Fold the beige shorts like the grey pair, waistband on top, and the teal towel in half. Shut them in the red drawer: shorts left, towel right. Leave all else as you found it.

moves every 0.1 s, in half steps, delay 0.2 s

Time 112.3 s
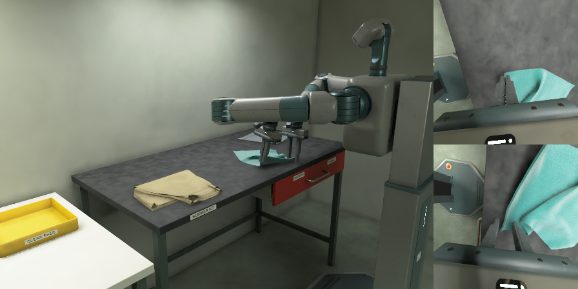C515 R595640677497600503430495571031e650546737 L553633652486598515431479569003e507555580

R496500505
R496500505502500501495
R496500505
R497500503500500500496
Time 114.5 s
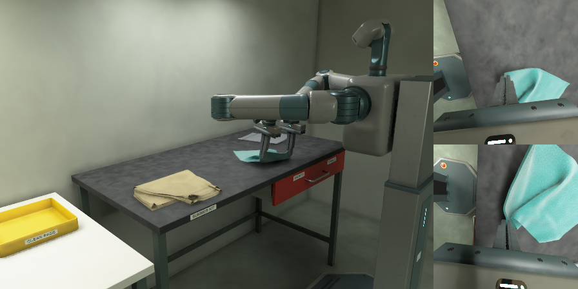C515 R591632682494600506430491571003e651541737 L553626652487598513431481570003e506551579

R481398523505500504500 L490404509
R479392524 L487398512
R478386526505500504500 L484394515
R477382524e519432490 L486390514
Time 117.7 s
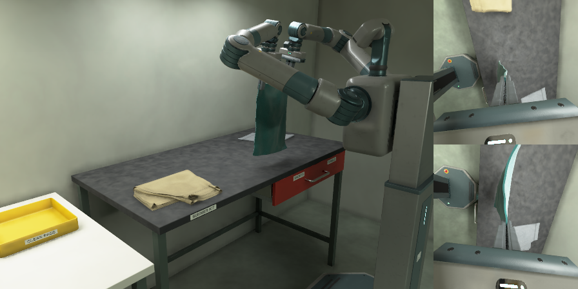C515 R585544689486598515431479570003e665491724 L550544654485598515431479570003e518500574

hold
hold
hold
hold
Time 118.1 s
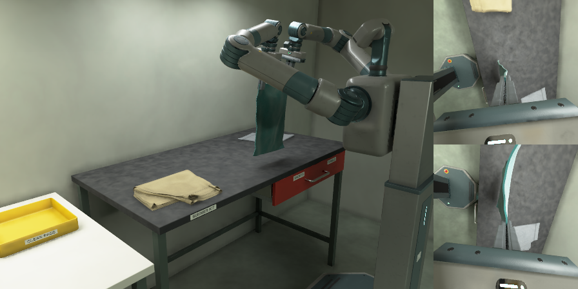C515 R585544689486598515431479570003e665491724 L550544654485598515431479570003e518500574

hold
hold
hold
hold
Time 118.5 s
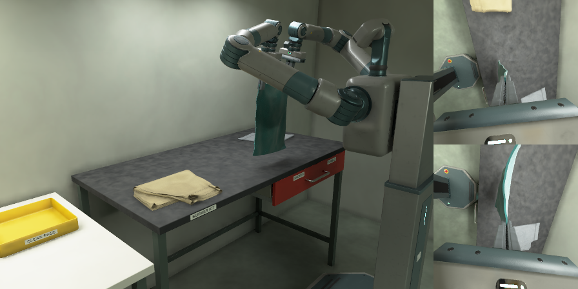C515 R585544689486598515431479570003e665491724 L550544654485598515431479570003e518500574

hold
hold
hold
hold
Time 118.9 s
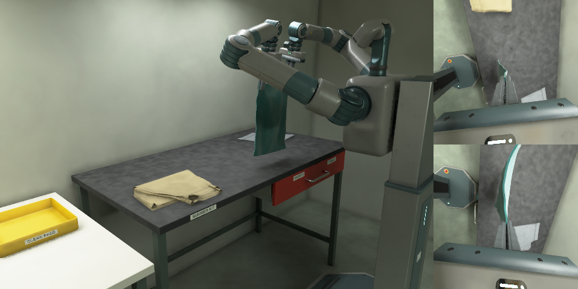C515 R585544689486598515431479570003e665491724 L550544654485598515431479570003e518500574

hold
hold
hold
hold
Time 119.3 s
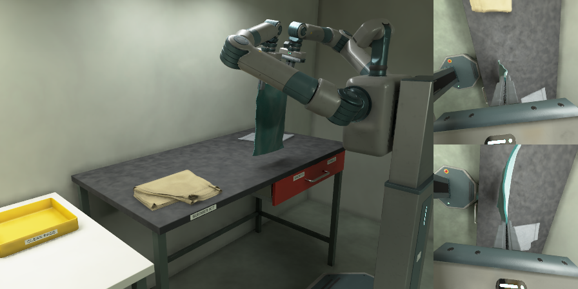C515 R585544689486598515431479570003e665491724 L550544654485598515431479570003e518500574

hold
hold
hold
hold
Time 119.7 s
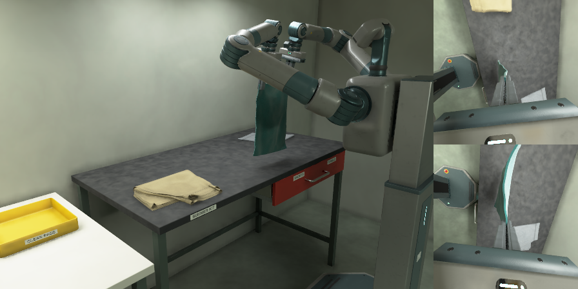C515 R585544689486598515431479570003e665491724 L550544654485598515431479570003e518500574

hold
hold
hold
hold
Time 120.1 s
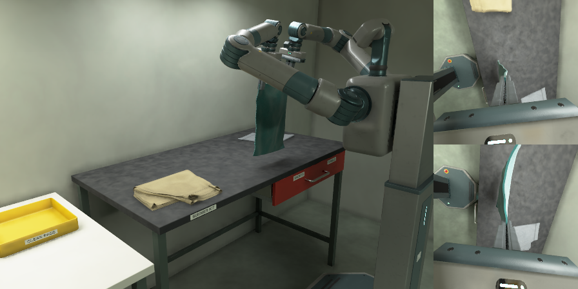C515 R585544689486598515431479570003e665491724 L550544654485598515431479570003e518500574

hold
hold
hold
hold
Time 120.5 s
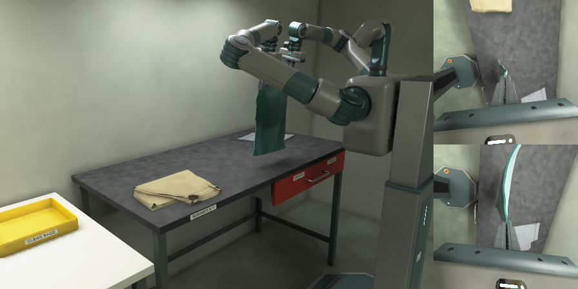C515 R585544689486598515431479570003e665491724 L550544654485598515431479570003e518500574

hold
hold
hold
hold
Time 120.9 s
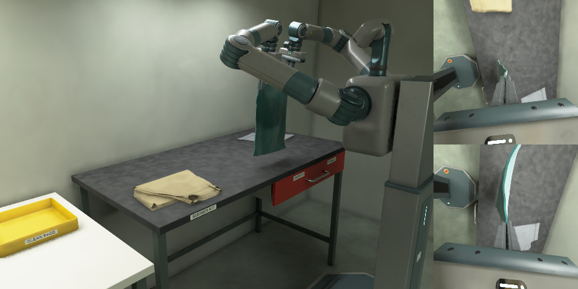C515 R585544689486598515431479570003e665491724 L550544654485598515431479570003e518500574

hold
hold
R502516501 L501518498
R501536503498500499500 L498536499499500497500
R497556508497500497500 L495556502497500497500
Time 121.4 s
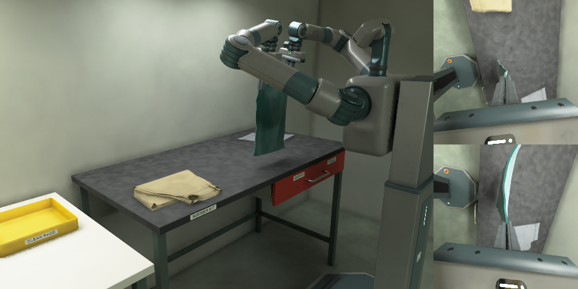C515 R585544689486598515431479570003e665491724 L550544654485598515431479570003e518500574

R492564512e488534517 L488562509496500494500
R483564519497500497500e481538517 L481564517
R475562527497500497500e479538516 L473562527495500496500
R460558541495500496500e471546515 L460558541495500496500
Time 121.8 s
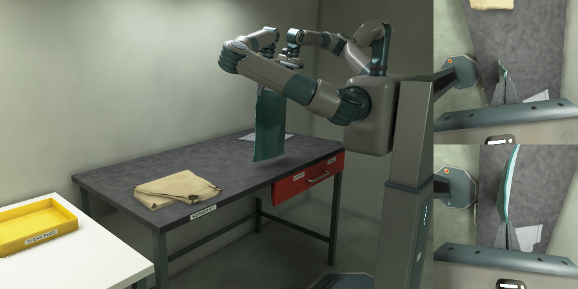C515 R584552690487598513431481570003e664495727 L549552655487598513431481570003e516505575

R449556554 L449558554
R440560561496500499500 L440560561497500497500
R439564563498500499500 L439564563
R440568561 L441568559e495544538
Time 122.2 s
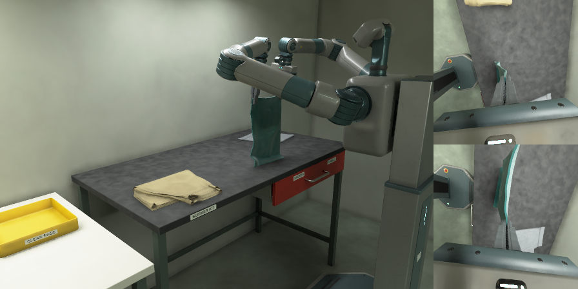C515 R577563698490599511431485570003e660502729 L541563662490599510430486570003e514512579

R443570558 L443570558e497544539
R444572556 L444572556e497546537
R446574557 L446572557e500544540
R446572555 L446574555
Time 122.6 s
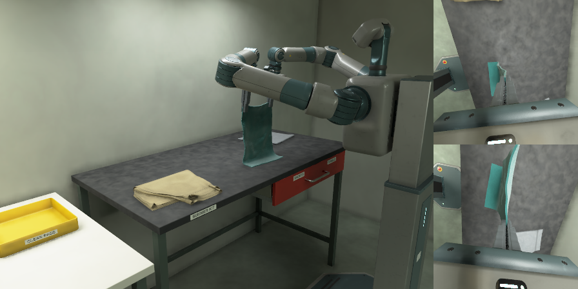C515 R567575708491599509431487571003e654511731 L531575673491599509430487571003e513519585

R449570554503500503500 L447570553503500503500
R453566549 L453566549
R456564546505500504500 L457562544503500503500
R460556541 L460558541503500503500
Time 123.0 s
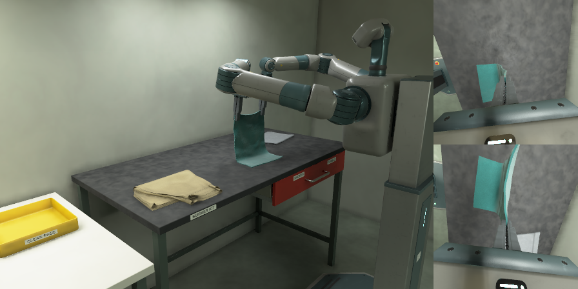C515 R558587717490599510431486571003e648519731 L522587682490599510430486571003e513526591

R465554538505500504500 L463554538503500503500
R469546533 L467548533503500503500
R473540529 L473540527
R483524517501500503500 L485526518
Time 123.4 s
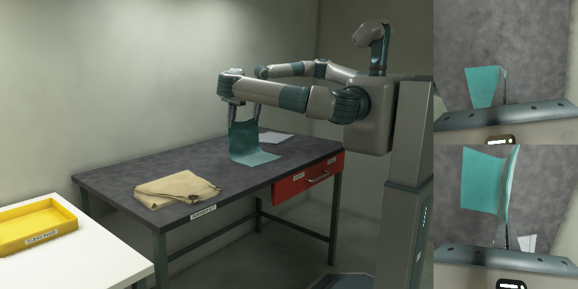C515 R551597724489599512431484570003e643526730 L515597689489599511431484570003e513533596

R492512510
L499500502
R503498499
hold
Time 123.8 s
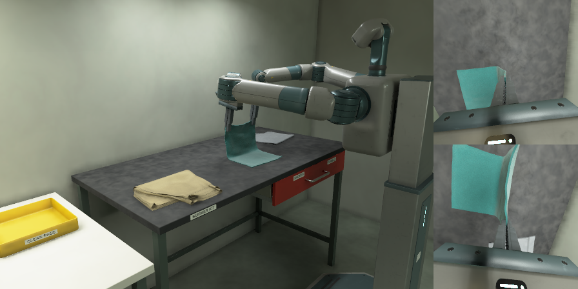C515 R548602728488599512431483570003e641530730 L512602692488599512431483570003e514536599

hold
hold
hold
hold
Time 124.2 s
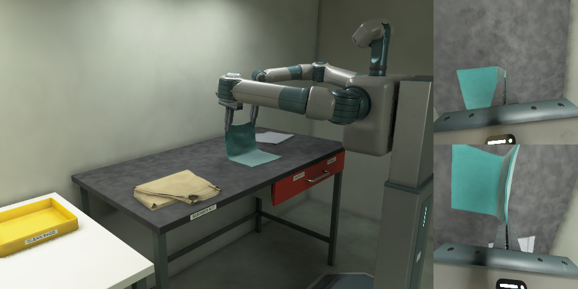C515 R548602728488598512431483570003e641530730 L512602692488599512431483570003e514536599

hold
hold
R503498497 L503498497502500501500
R513502488503500503500 L513502488503502503500
R526506475504502506500 L524508475505502504500
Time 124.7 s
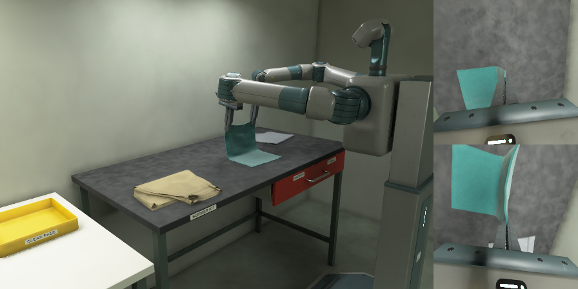C515 R548602728488598512431483570003e641530730 L512602692488599512431483570003e514536599

R539514463508504507500e529492515 L537516462506504506500e484504462
R546520455507506509500 L543522456508506507500e483504453
R549530447509504510500 L545534452511506510500e481512451
R549542445511504510500 L545544452513504511500
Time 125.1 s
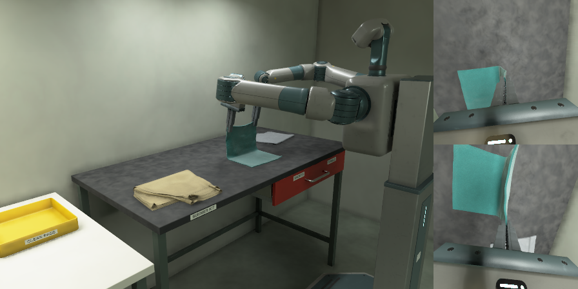C515 R550603725486598515432479570003e644529731 L514603689486598515432480570003e512537595

R549554445515504512500 L545556450514504514500
R549564445516504514500 L543564450516504514500
R550568444515504516500 L544568448516504514500
R550568444515502516500 L546568448518504515500
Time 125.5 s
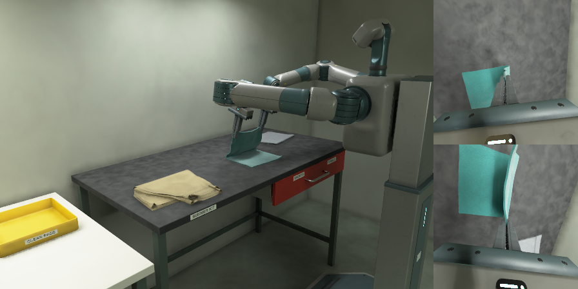C515 R558609716480596522435471570003e649529734 L521610681480595522436470570003e509539586

R547566445515502516500 L545564450518502515500
R546564448518502515500 L545562452516502514500
R543560452518500515500 L541556455516500514500
R540552455516500514500 L538550458516500514500
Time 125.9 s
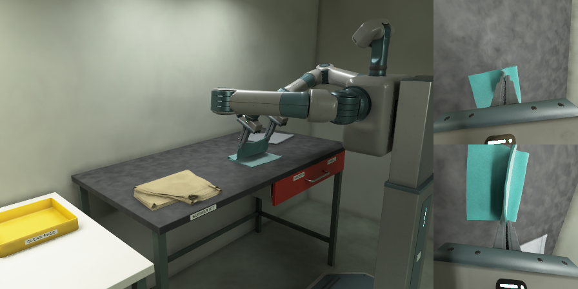C515 R566621707472591531440458568003e649534735 L528622673472591532440458568003e506547578

R535544462514500514500 L534542463514500514500
R531536467513500511500e474538489 L529534468513500511500
R521522478510500508500e480524491 L520522480
Re487514493 L510510489505500504500
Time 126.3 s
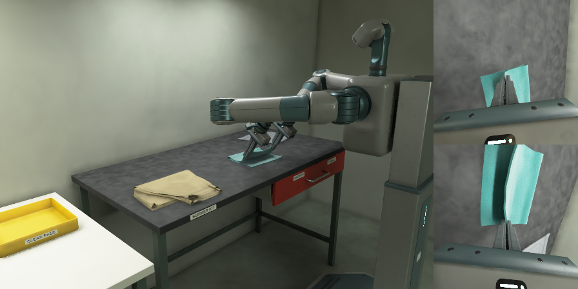C515 R572630700465585540444447564003e646542734 L534630666465585540444447564003e506556575

hold
hold
hold
hold
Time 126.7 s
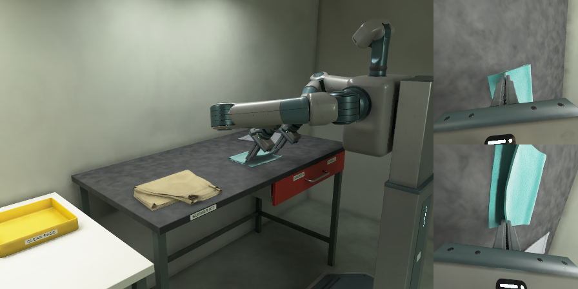C515 R575633697462582543446443561003e643545733 L536633663463582543446443562003e506560574

L503498499
R503500497 L506500496
R509506493 L510504491
R513510488 L513508488e501502503
R516512485 L516512485
R514510486 L513508488
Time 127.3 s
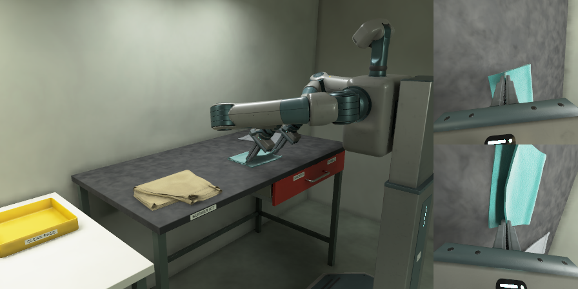C515 R575634697463582543446443562003e643546733 L537634663463582543446443562003e506560573

L510506491
hold
hold
R503498499
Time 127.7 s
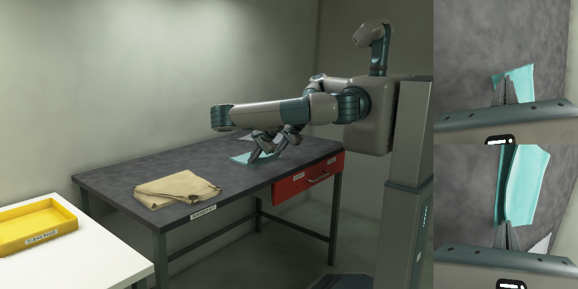C515 R577636695462582543446443561003e642548733 L539636661463582543446443562003e506561573

hold
R503498499499500502511 L503496499499500502511
R503494497 L503492499
R505490498 L505488498
R505490498
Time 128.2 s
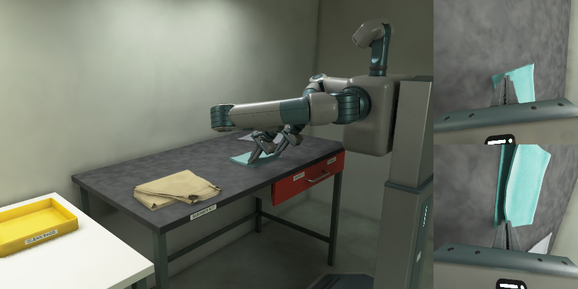C515 R577636694462582543446443562014e642548733 L539636661463582543446443562005e506561574

hold
R503496499
hold
hold
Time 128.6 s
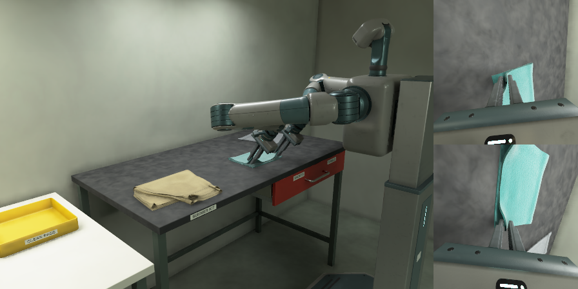C515 R577635694462582543446443562014e642547733 L539635660462582543446443562014e506560574

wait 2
R513490488499500497506 L513490488499500497506
R521482476497500497511 L523482476497500497511
R531472467492500493500e499474497 L530472464493500491500
R536466464486500486505 L531466460485500488505
R539460469481500483500 L527458459481500483500
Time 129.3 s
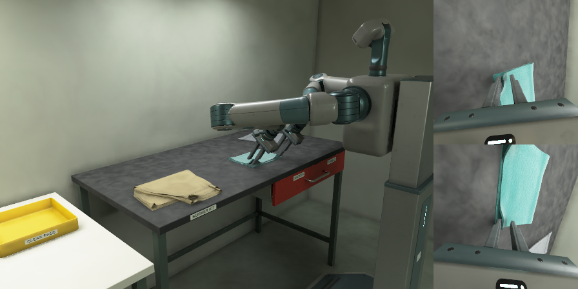C515 R579634693463583542445444562025e642547733 L541634659463583542445444562025e506560573

R539454474476500479504 L524452462475500480504
R537448479474500478500 L520448462474500478500
R534444482474500478504 L517444466474500478504
R532444488476500479500 L511444468476500479500
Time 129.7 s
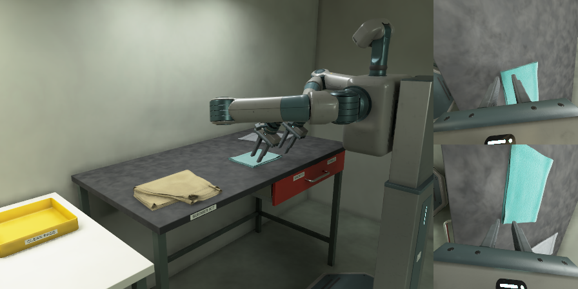C515 R584628687470589534441455567034e644540733 L545628652470589534441455567034e505553572

R529444491478500479500 L506444470478500479500
R525450496479500482500 L504448476479500482500
R520456499482500485500 L503456480483500483500
R513470500 L502470488489500490500
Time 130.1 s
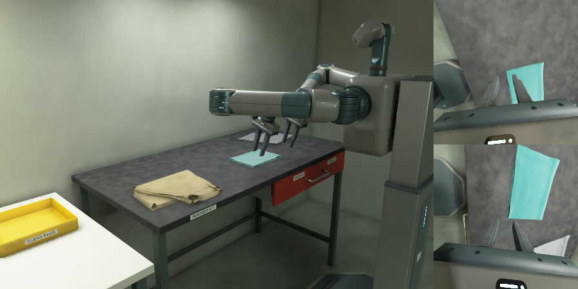C515 R589620685480595523437470572038e651533736 L547620648480595523437470572038e505544569

R508484501495500496503 L500484494493500495503
R503494499499500497500 L501494496498500499500
R503498499
L503498499
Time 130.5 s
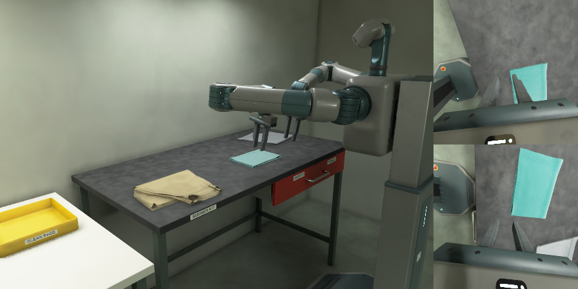C515 R592613685488598513435482574038e656530737 L547613645489598514435482574038e505540567

hold
hold
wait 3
L502500501
hold
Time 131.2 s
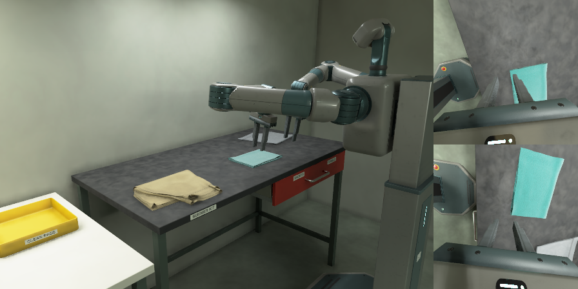C515 R592613685489598513435483574041e655530737 L547613645489598513435483574041e505540567

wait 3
B495499500
B486498500
B474496500
B464495500
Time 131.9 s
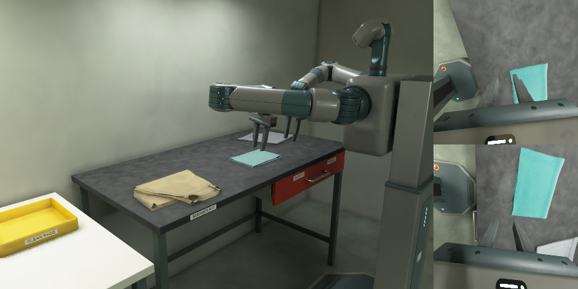C515 R592614685489599513435483574041e656530737 L547614644489599513435483574041e505540567

B455494499
B448493499
B441491500
B437490500
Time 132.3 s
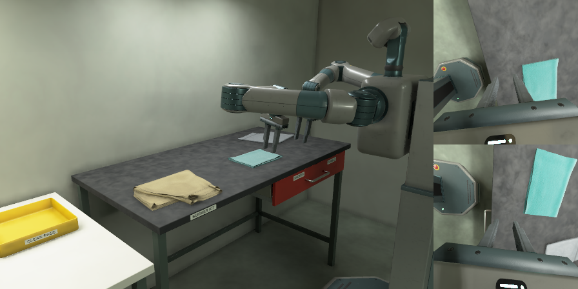C515 R606613674489598513435483574041e667529728 L561613634489598513435483574041e517540558

L502498501 B433490499
B431490499
B431490500
B433490500
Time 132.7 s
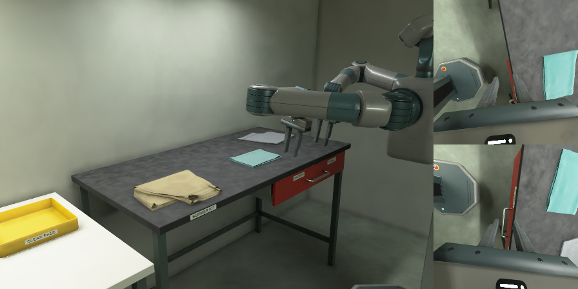C515 R625613660489598513435483574041e689529713 L579613620489598513435483574041e538540543

B436491500
B440491499
B447492499
B455493500
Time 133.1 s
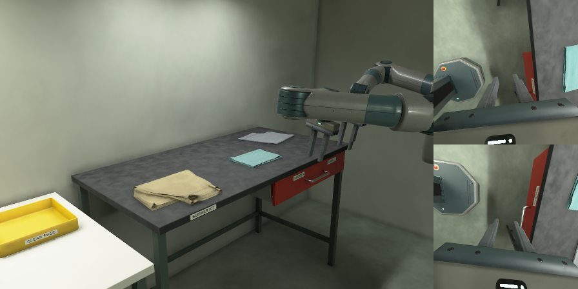C515 R650613641489598513435483574041e712530695 L605613601489598513435482574041e561540525

B464495500
B473496500
B483498500
hold
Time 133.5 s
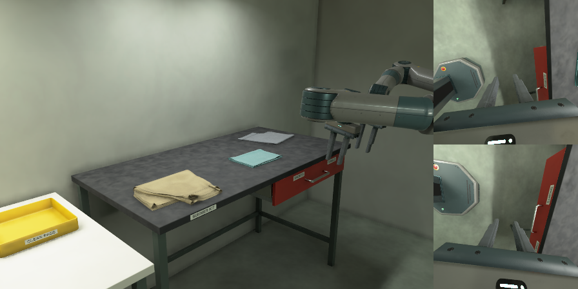C515 R665613630489598513435482574041e728530683 L620613590489598513436482574041e577540514

hold
hold
hold
hold
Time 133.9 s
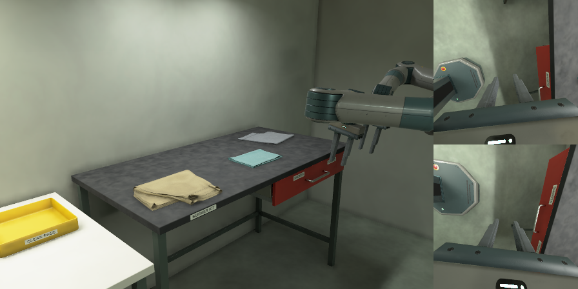C515 R667613629489598513435483574041e731530680 L621613588489598513435483574041e580540511

hold
hold
hold
R499500504500500500497
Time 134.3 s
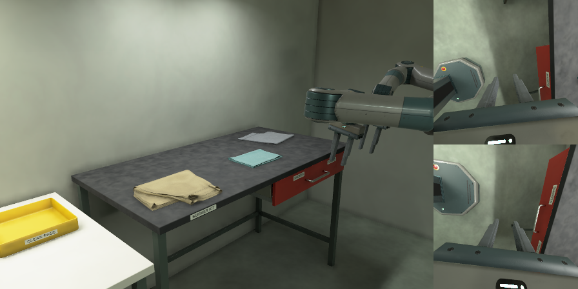C515 R667613628489598513435482574041e731530680 L622613588489598513436482574041e580540511

R490500522
R476500544501498503500
R462504569503496503500
R452510587504496506500
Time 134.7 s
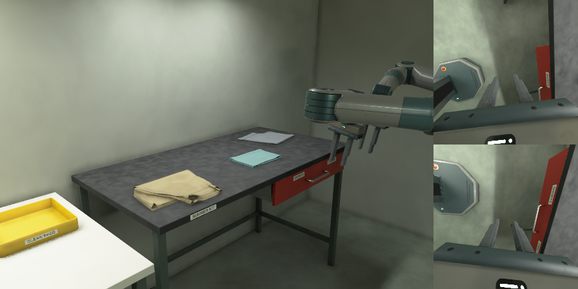C515 R666613630489598513435483574038e731530680 L621613588489598513435483574041e580540511

R446520598506496506500
R442528603506496506497e512524508
R440536602506494506500
R441542600506494506500
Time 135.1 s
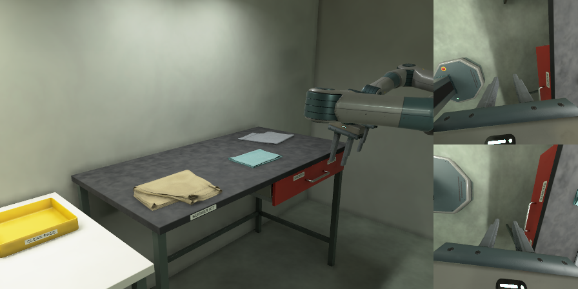C515 R658615644486598515434479572036e735533682 L622613588489598513435483574041e580540511

R444550592506496506500
R446560585505498504497
R452574576 L503498499
R454586569
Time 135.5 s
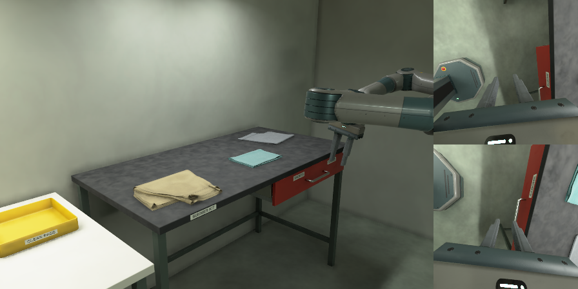C515 R648623660483597517432476570032e735538683 L622613588489598513435483574041e580540511

R462594559
R468596548e470558489
R474590537e475556487
R479578529501498503497
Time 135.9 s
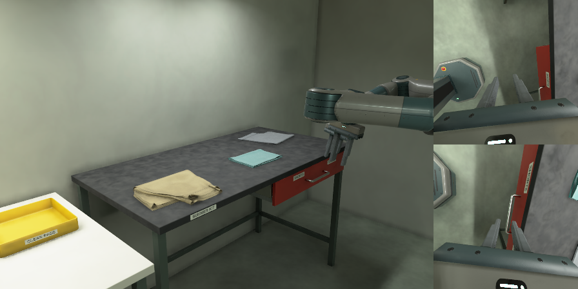C515 R641637672483597518432476569032e732547683 L622613588489598513435483574041e580540511

R486550516501500503497
hold
hold
hold
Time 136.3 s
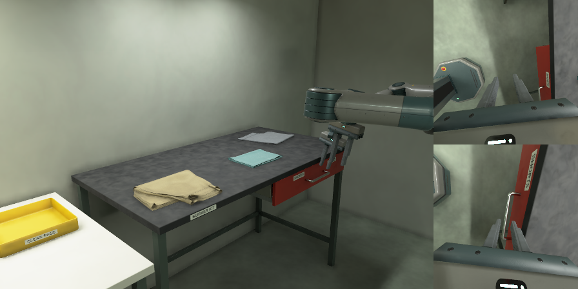C515 R637650677483597518432475569029e728555681 L622613588489598513435483574041e580540511

R503498499
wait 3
R499512502
R496528505
R493546508
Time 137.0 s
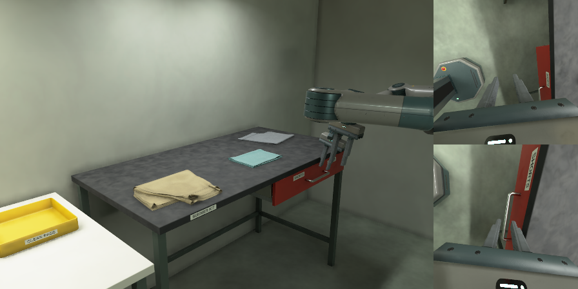C515 R637650677482597518433474569029e728556681 L622613588489598513435483574041e580540511

R490558511
R489564513
R489564513
R492558512
